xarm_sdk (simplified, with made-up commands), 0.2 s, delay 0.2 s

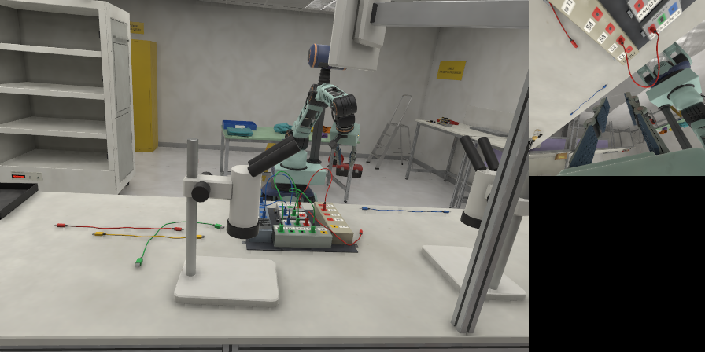R 497 115 277, -51 30 -81, -51 -86 0, 36. Base. Camera 1760 -334 606, -95 10 -31, 8 99 8
arm.set_servo_cartesian([497.2, 115.5, 277.0, 179.7, 36.1, -30.7])
arm.set_gripper_position(224)
base.move(0.0, 0.0, 0.0)

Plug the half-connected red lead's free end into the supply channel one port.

arm.set_servo_cartesian([497.5, 115.0, 277.0, 179.8, 36.1, -30.7])
base.move(0.7, 16.0, 0.0)
